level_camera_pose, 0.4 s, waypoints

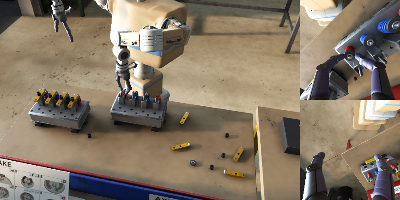R -476 844 1435, 0 100 0, 72 0 -70, 126, tips 0 -74 146, 0 74 147. L -129 995 1139, 0 100 0, 67 0 -74, 25, tips 0 20 146, 0 -21 146. Base. Camera 1142, 0 68 73, 100 -1 0
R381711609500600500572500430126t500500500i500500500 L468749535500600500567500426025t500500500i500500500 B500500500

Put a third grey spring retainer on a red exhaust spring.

L468749535500600500568500426035t500506500i500496500
